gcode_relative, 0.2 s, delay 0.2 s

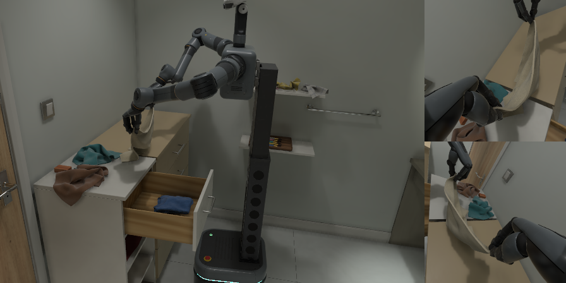R 532 -75 1167, 2 2 -100, 82 58 2, 0, tips 16 46 123, 24 54 125, 6 49 125, -13 47 121. L 531 262 1137, -5 3 -100, -83 56 5, 0, tips 16 -36 125, 24 -51 125, 6 -49 125, -13 -47 121. Base. Camera 37 1776 1735, 6 -92 -38, -99 -9 5

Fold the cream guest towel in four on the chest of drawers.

T1 G91 G1 X0.0 Y-16.2 Z14.6 A-0.5 B0.0 C-2.4 S0.0
T2 G91 G1 X5.7 Y-15.1 Z18.6 A0.1 B0.2 C0.4 S0.1
